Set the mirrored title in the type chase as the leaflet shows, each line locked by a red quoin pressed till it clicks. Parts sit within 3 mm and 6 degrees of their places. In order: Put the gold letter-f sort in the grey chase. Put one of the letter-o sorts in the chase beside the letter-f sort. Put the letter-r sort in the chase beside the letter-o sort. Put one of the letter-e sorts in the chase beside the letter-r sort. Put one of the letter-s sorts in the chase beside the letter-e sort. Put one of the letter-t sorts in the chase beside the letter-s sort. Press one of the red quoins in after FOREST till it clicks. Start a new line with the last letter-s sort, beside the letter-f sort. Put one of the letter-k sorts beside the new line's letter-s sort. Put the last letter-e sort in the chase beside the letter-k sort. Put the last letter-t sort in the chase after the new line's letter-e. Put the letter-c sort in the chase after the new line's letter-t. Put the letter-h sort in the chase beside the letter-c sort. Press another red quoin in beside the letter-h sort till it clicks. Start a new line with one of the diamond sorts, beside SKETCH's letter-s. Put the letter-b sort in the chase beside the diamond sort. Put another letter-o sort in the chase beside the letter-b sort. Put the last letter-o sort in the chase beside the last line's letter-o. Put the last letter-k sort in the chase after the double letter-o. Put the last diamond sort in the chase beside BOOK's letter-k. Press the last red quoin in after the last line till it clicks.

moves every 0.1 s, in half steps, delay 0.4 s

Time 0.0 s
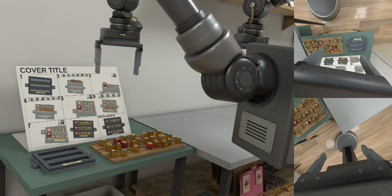C512 R586527508500600500593500538110e646448531 L481533484500600500407500462110e486452421

hold
R500496500 L500496500
R500484500e500484500 L500484500e500484500
R500470500e500468500 L500468500e500468500
R501456498e500456500 L501454498e500456500
R503446500e503452497 L501446498e504452498
R500444500e504450495 L500444500e506450499
R500450500e501454498 L500452500e503454500
R500458500e500456500 L500458500e500456500
R500458500e499456502 L500458500e499458502
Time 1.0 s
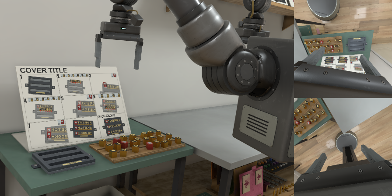C512 R586522508500600500593500538110e646443531 L481528484500600500407500462110e486447421

R500456500e500456500 L500456500e499456502
R500456500e500456500 L502456501e500456500
R502456501e500456500 L503456500e500456500
R502456501e499456502 L501456498e500456500
R500462500e498460506 L500462500e496460502
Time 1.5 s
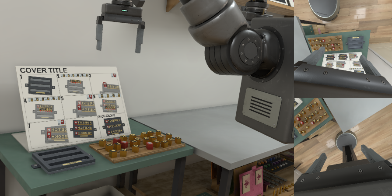C512 R586509508500600500593500538110e646431531 L481515484500600500407500462110e487435421

R500476500e495470506 L500476500e493468502
hold
hold
hold
R501498498
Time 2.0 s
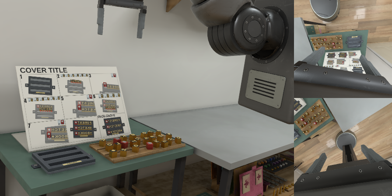C512 R586498508500600500593500538110e646420531 L481504484500600500407500462110e486424421

hold
L500498500
hold
L493500496
L486504488503500500500
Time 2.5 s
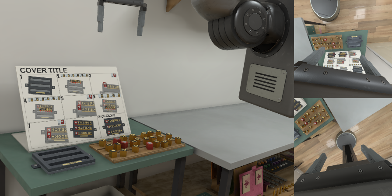C512 R586497508500600500593500538110e646418532 L481504484500600500407500462110e486422421

L477506481507500498500
L469510474508502496500
L463516469508504496500e484524453
L460524464511504496500e484530445
L458532460511506496500
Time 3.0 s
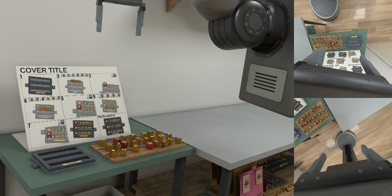C512 R586497508500600500593500538110e646418532 L480504484500600501407500462110e485423420

L459542455512508495500
L462554455514510493500
L466566459515514492500e470578436
L474578465515518492500
L486590476515524492500
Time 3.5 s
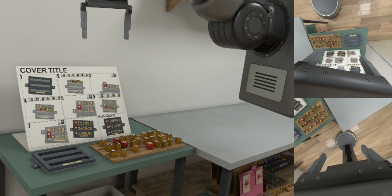C512 R586497508500600500593500538110e646418532 L471509476504599509406507466110e480431407

L500600487516528493500e464610462
L514608502516534493500e462620476
L532610518518540491500e463624495
L549604535519548490500e466616519
L566596552520554491500e466614534
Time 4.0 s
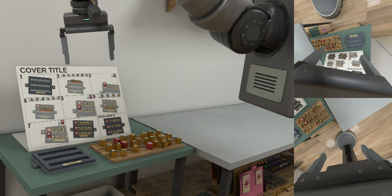C512 R586497508500600500593500538110e646418531 L463526466514597521403518481110e472452392

L578588565521558494500e467608556
L588578576524564496500e470600571
L594570578524568499500e474586588
L595556579523570504500e480566603
L594544578524572509500e485546612
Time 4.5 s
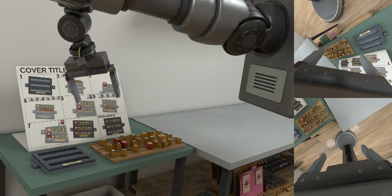C512 R586497508500600500593500538110e646419531 L472553472531591528406526521110e463482392

L592536571524574512500e491530617
L585528563521576515500e497514622
L575522557522576518500e503498625
L561516548520574522500e508480619
L548510542518572525500e514468611
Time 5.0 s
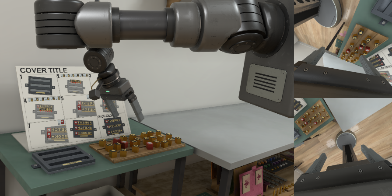C512 R586497508500600500593500538110e646418531 L493569490545586524431517570110e457502415

L533506535515568526500e519456609
L518502531514564527500e522448596
L505500525511560530500e528442586
L496494523510554529500e527436574
L488492521507548529500e532440568
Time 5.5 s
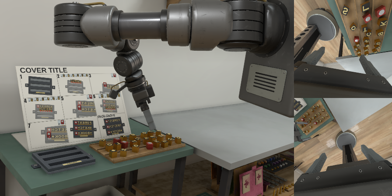C512 R586497508500600500593500538110e646418532 L513575505541591508495493600110e458500446

R500500500 L480490517504542527500e529442556
L477488515504536524500e528448544
L477486515503532521500e524448533
L478488511503526518500e522462526
L482490509501520514500e517468520
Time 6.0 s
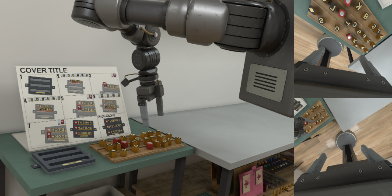C512 R586497508500600500593500538110e646418532 L514575512520598501546490588110e464486467

L488492505499512510500
L492496504499506507500
hold
hold
hold
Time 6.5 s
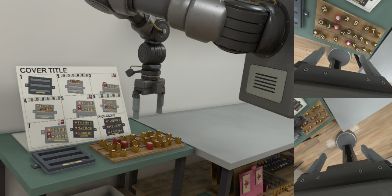C512 R586497508500600500593500538110e646418531 L509572515504600500568497574110e470475475

L510510503500500500464
L521522509500500500460
L540544520500500500460
L553560531500500500460
L563570534500500500460
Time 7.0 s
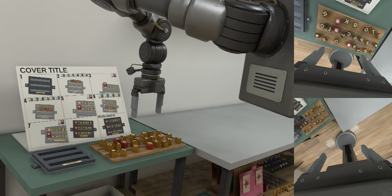C512 R586497508500600500593500538110e646418531 L507572516500600500571500571110e471473476

L561570536500500500461
L558564530e543546554
L549556525e543540546
L534538518
L521524512
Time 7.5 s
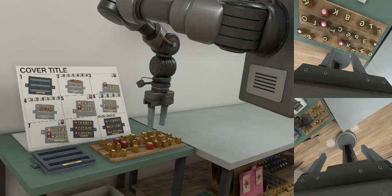C512 R586497508500600500593500538110e646418531 L517583521500600499571501571051e478482488

L511510506
hold
hold
hold
L498514499
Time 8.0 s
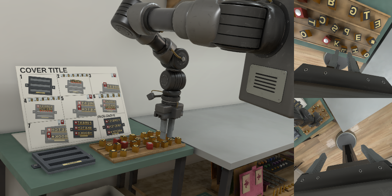C512 R586497508500600500593500538110e646419531 L528596527500600499571501571027e487491498

L498528499
L498532499
L500522500501500498474
L500510500
hold
hold
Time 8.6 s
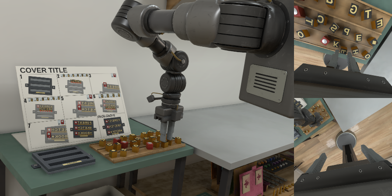C512 R586497508500600500593500538110e646419531 L528598527500600499571501571027e488494499

L500498500
L500488500
L500474500
L502462501
L498458499500502500500
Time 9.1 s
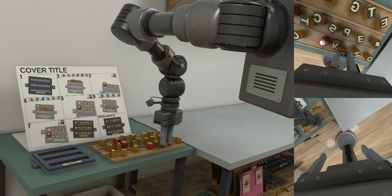C512 R586497508500600500593500538110e646419531 L528601527501600500571500571020e488496498

L487464494500510500500
L466474487499520502500
L434484476499538502500e462474461
L406490466500554500500
L391494459501562498500e430496416
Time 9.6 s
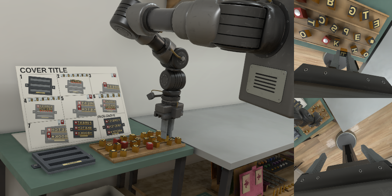C512 R586497508500600500593500538110e646419531 L528594527500600500572499570020e487492498

Re499496502 L390496458501564498500e431504411
L390500458500564500500e438514409
L390500460499564502500
L391502459499564502500e455512416
L391498462502564501500e463504420
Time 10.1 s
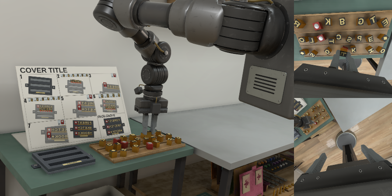C512 R586497508500600500593500538110e646419531 L508591520500600500593500536020e476486485

L391498459500564500500e467504423
L391498459500564500500e477496437
L391502459500566500500e479504438
L393500460502566501500e483504442
L403502463502558501500
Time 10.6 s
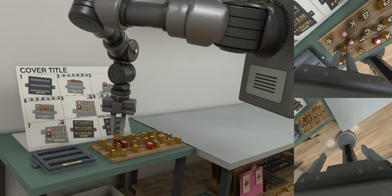C512 R586497509500600500593500538110e646419531 L480591510500600500598500482020e463489463

L415504468500552500500
Re502498501 L440512479499536502500e496516483
L462520486499524502500
L482522493
L493518499
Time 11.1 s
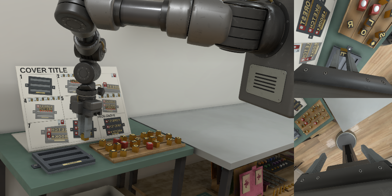C512 R586497508500600500593500538110e646419531 L454591500501600500575500434020e458489448

L502512501
L503504500502502501500
hold
hold
hold
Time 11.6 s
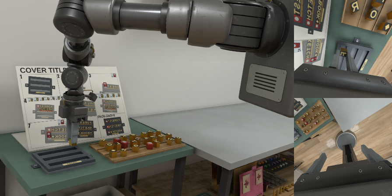C512 R586497508500600500593500538110e646418531 L447596497500600499565499424020e458493447

L502504501
L502512501
L502518501
L502520501
L505518504
L506516505
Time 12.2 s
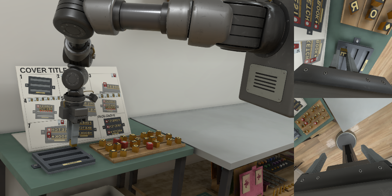C512 R586497508500600500593500538110e646418531 L447597497500600500564500423020e458493447

hold
hold
L502502501501500498510
L502502501501500498506
hold
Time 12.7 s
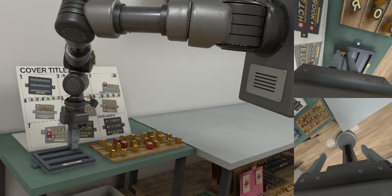C512 R586497508500600500593500538110e646418531 L448601498500600500564500423020e458496449

hold
L501496498
L501480498
L501462498500498500500
L507460504500486500500
